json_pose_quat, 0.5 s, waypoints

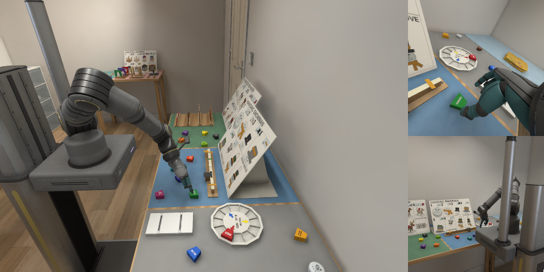R 428 -59 845, 31 7 -95, 26 -97 1, 37, tips 12 5 104, 13 73 106, 6 37 62. Base. Camera 484 -692 1386, 0 88 -47, 100 -2 -2
{"arm": {"position": [0.428, -0.059, 0.845], "rotation": [0.017, -0.979, -0.128, -0.160], "gripper": 0.037, "thumb": [0.012, 0.005, 0.104], "index": [0.013, 0.073, 0.106], "middle": [0.006, 0.037, 0.062]}, "base": [0.000, 0.000, 0.000]}

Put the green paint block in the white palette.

{"arm": {"position": [0.427, -0.056, 0.839], "rotation": [0.020, -0.978, -0.132, -0.157], "gripper": 0.036, "thumb": [0.012, 0.007, 0.104], "index": [0.013, 0.072, 0.105]}}
